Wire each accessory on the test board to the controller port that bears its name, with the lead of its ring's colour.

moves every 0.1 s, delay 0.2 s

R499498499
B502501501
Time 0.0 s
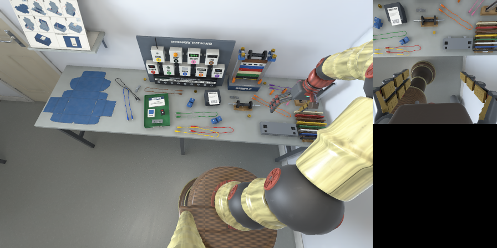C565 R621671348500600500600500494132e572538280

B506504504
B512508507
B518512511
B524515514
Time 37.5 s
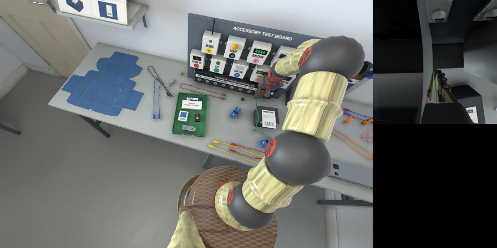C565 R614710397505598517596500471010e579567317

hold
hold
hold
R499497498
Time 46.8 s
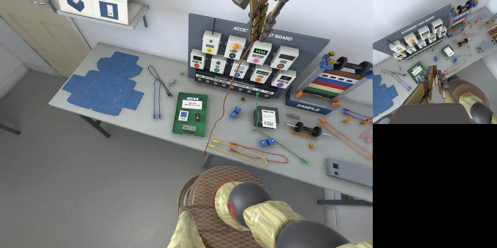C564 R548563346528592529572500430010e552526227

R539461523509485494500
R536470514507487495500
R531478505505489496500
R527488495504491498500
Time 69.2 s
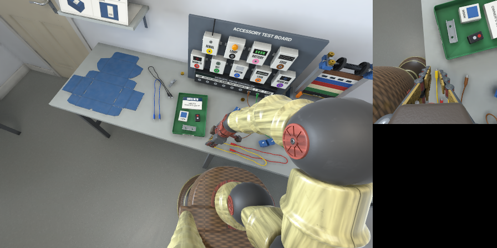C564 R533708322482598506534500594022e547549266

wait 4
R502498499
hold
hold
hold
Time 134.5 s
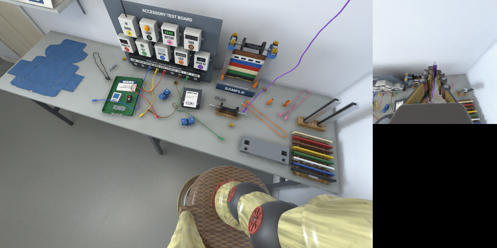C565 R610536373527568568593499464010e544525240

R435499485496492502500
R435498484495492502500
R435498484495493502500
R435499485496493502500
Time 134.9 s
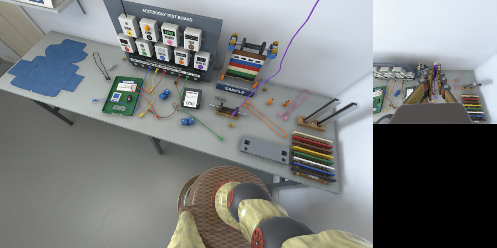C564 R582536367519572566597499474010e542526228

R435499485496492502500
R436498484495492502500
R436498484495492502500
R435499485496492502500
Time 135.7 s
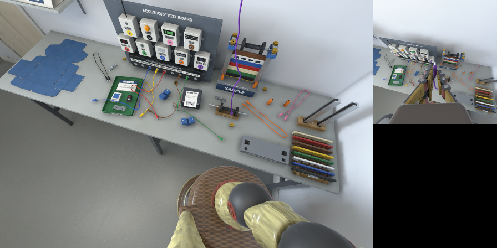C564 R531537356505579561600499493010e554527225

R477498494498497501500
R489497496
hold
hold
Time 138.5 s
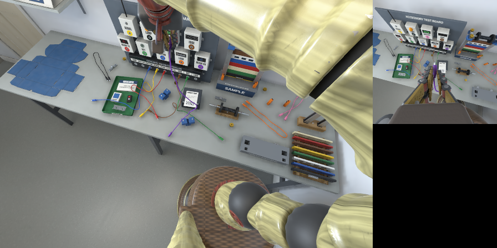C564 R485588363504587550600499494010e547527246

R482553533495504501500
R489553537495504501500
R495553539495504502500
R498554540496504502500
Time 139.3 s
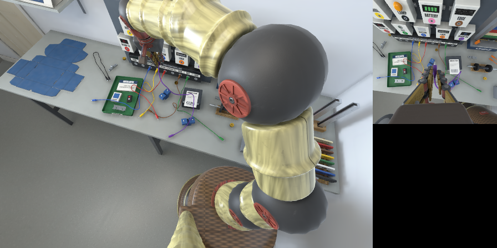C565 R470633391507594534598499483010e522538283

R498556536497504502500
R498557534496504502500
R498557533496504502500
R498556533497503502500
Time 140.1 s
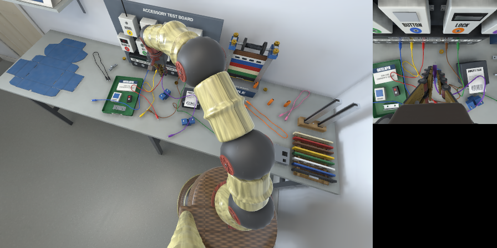C565 R468682419506598521596499472010e508570319

R508533526
R509530524501500501500
R509525520
R507519517
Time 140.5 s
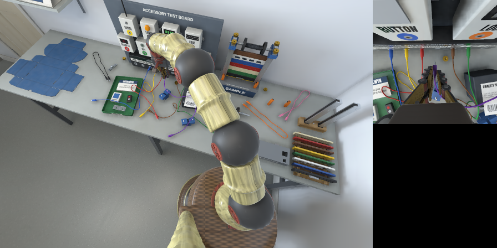C565 R469698429506598519596499471010e506586330

R504509510
R503502503
hold
hold
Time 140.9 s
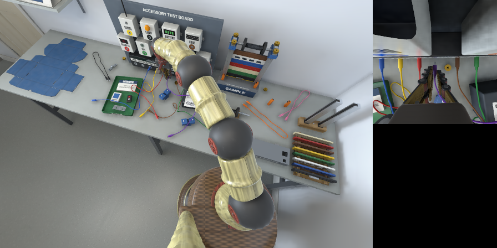C565 R471709437506598519596500471010e507596336

hold
hold
R506498501499499500500
R510497502498498501500
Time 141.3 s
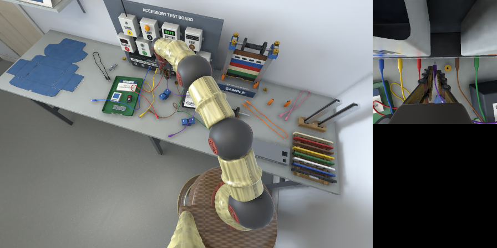C565 R472709438506598519596500471010e507596336

R510497503498498501500
R506497504
R503497504
R502497504
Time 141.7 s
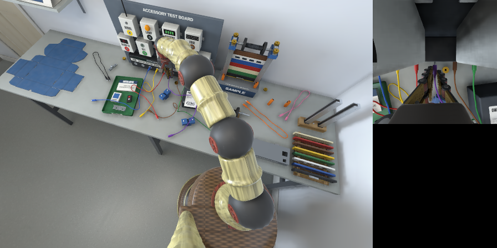C565 R474709439505598517596500472010e509597337

R503497504
hold
R502497503
hold
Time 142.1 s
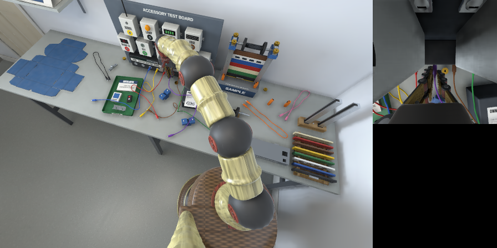C565 R475709440505599516596500473010e509599339

hold
R502497504
R503497507502500500500
R503496508
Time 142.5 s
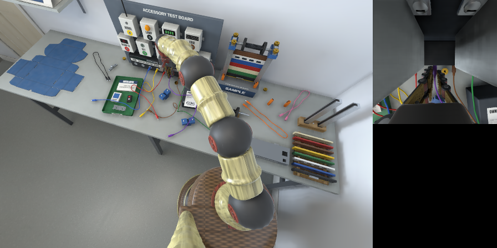C565 R475709441505599516596500473010e509599339

R503496509503500500500
R504496510
R504496510
hold
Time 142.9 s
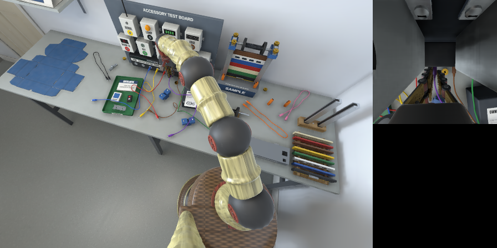C565 R475709442505599516596500472010e509600341

hold
R501497502502500500500
R501498499
hold
R501498499
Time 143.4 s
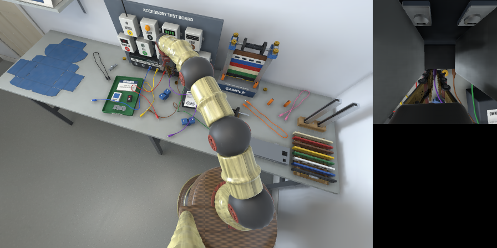C565 R476709443505599516596500472010e509601341

R501498499500500500500
hold
hold
R501498499501500500512
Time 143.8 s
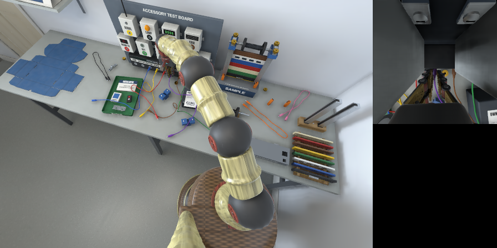C565 R475709442505598517596500472010e509599339

hold
hold
hold
hold
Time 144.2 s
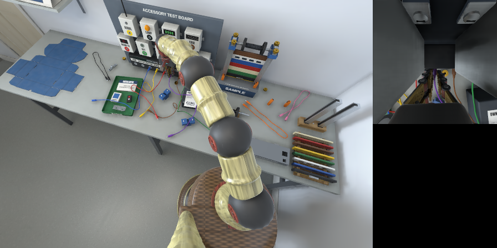C565 R475709442505598517596500472010e509599339

hold
hold
hold
R501496497
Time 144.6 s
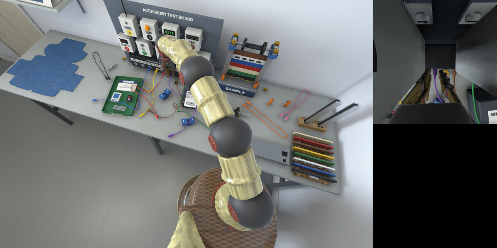C565 R475709442505598517596500472022e509599339

R499490491
R498482484
R503473475500498500500
R514469469500495500500
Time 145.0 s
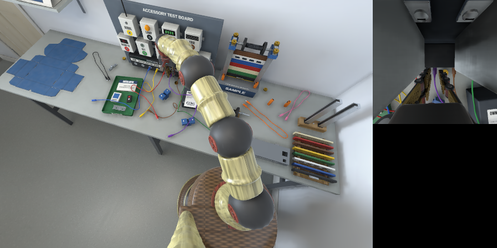C565 R475708440505598517596500472022e509597338

R535473471500491500500
R554480476499487500500
R565488479499486500500
R565491479499485500500
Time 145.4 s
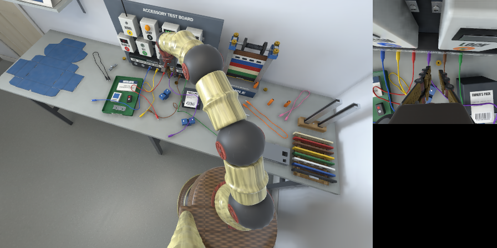C565 R478698431504598518597500477022e514580329

R565494478499485500500
R564495478500486500500
R565497477500486500500
R565497478500486499500
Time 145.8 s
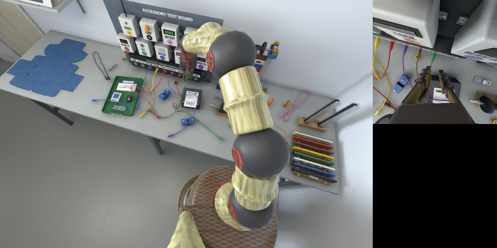C565 R507694421499598518600501501022e528567322

R565498478500486499500
R564499479500485499500
R564500478500485499500
R564501478500485500500
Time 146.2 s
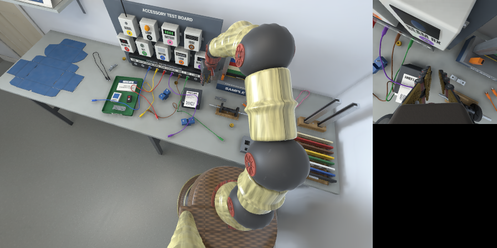C565 R533693412496598519598500521022e542560316

R564505478500485500500
R564508479500485499500
R563512479500485499500
R560516479500486499500
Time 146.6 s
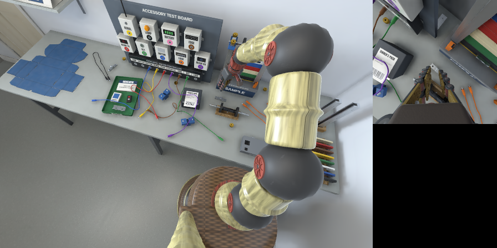C565 R559695403491598518591501541022e556557312

R554519481500487499500
R546519484500489499500
R534516488500491499500
R523511492500494499500
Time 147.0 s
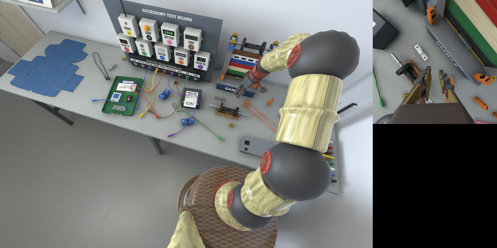C565 R584701395488598516581500559022e568561311

R511504495500497499500
R503500498
hold
hold
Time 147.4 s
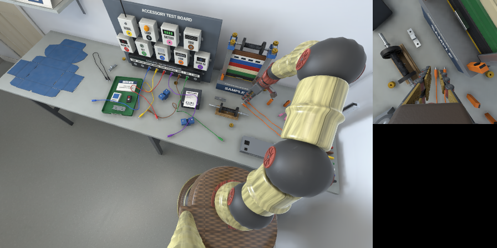C565 R594707391487598514575500566022e575565312

hold
hold
R498498499
hold
hold
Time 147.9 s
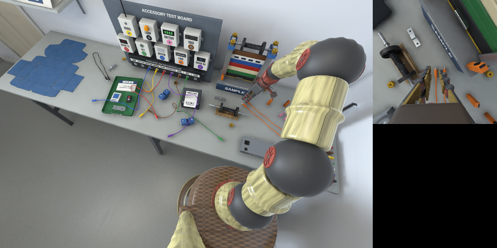C565 R595707391487598514575500566022e575565312

hold
R502505497
R506511495
R509519493500501500500
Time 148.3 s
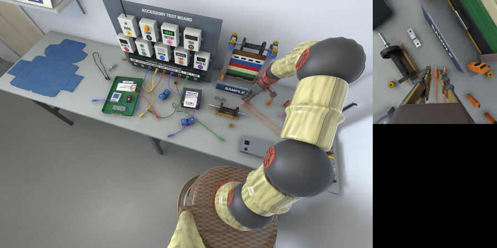C565 R594707391487598514575500566022e575564312

R510522492501502500500
R507524493
R504521495
R501517497
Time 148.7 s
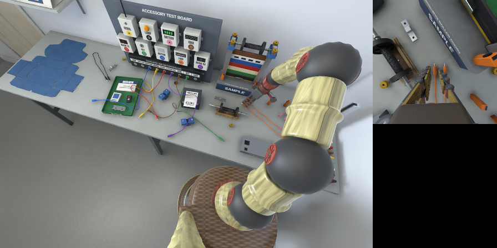C565 R598716388487598515576500565022e577568314

R500513498
R499506499
hold
hold
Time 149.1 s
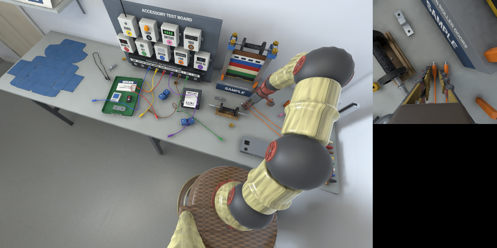C565 R599723388487598515576500565022e579573316

R499502500500500500478
hold
hold
hold
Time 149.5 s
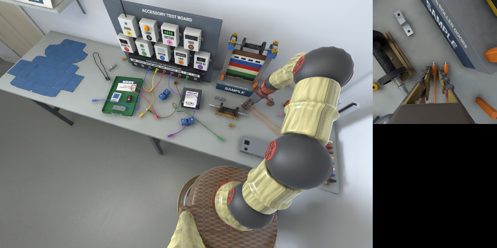C565 R599723388487598514576500565022e580574317

hold
R500501500
hold
hold
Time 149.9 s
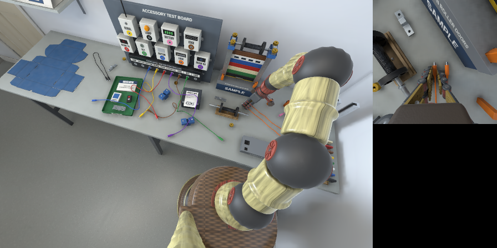C565 R599723388487598514576501565012e580574318

hold
hold
R501490500
R501478500
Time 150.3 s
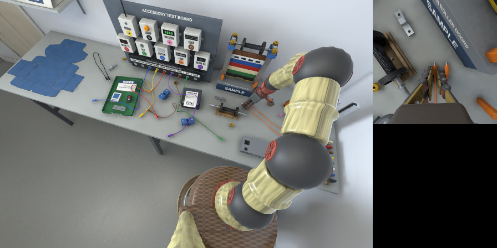C565 R599723388487598514576501565011e580574317

R500460500
R496450499500501500500
R487442503499505500500
R478440507499508500500
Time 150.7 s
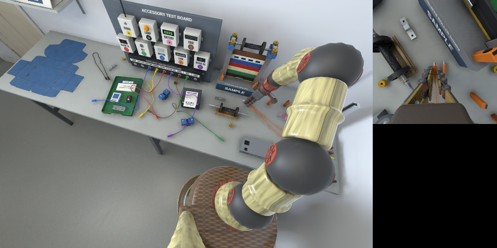C565 R598712388488598515576500565011e578568313

R468442513499512500500
R460447515499514501500
R455451516499516501500
R453454517500517500500
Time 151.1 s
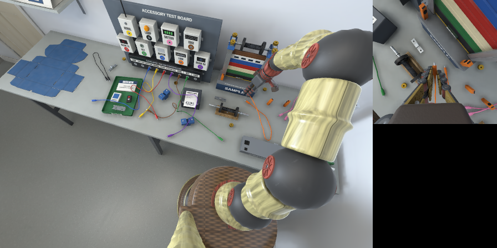C565 R589689392490598516584500554011e570555305

R449460518500517500500
R444468518500517501500
R441478518500518501500
R439487518500518501500
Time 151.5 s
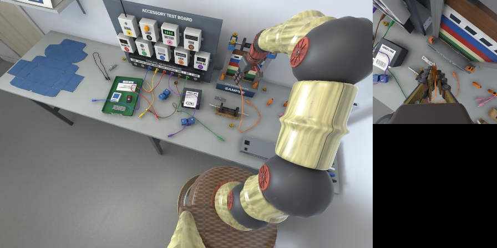C565 R569672400495598518595499532011e558547300

R437497517500517501500
R437505517500516501500
R439512517501517501500
R441517517501517501500
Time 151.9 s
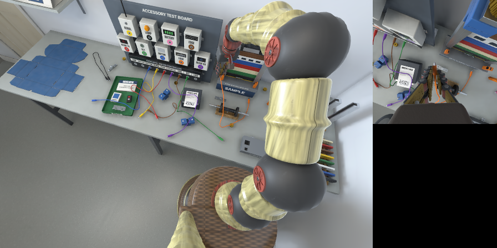C565 R543668408499598518600499507011e547547303

R447528516501517501500
R454538516501517501500
R466549515501516501500
R477555514501513501500
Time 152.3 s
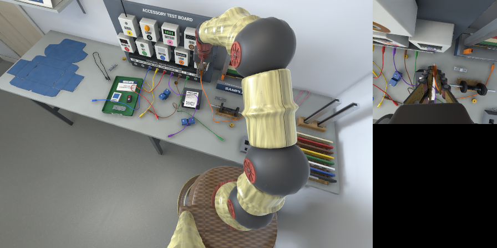C565 R520678415504598518599499483011e536554312

R490555512501507501500
R499548511501503501500
R504535509
R506523508
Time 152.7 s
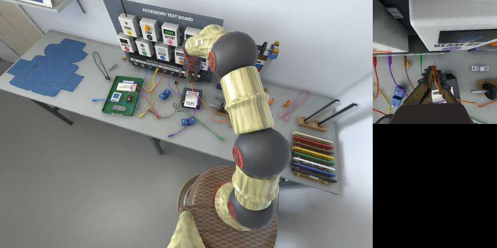C565 R511700421507598518595499468011e528569324

R505511505
hold
hold
hold
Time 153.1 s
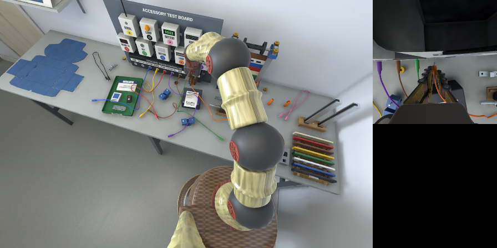C565 R512709424506598518595500468011e527577329

hold
hold
R503498499
hold
hold
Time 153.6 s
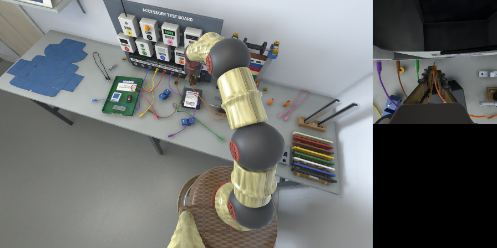C565 R512709424506598518595500468011e527577329

hold
R503499501
R506498504
R506498506
R504497506
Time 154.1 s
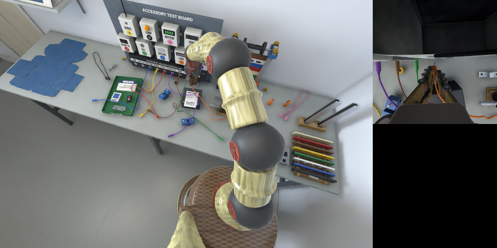C565 R513709424506598518595500468011e528577330

R502497504
R502497504
hold
hold
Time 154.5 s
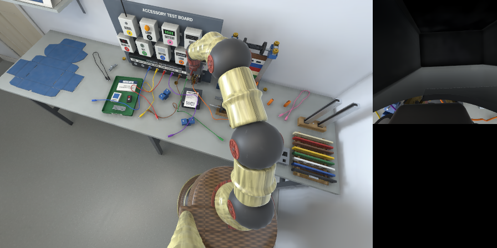C565 R514709427506598518595500468011e529578331

hold
R503497504
R503497506502500499500
R504497508
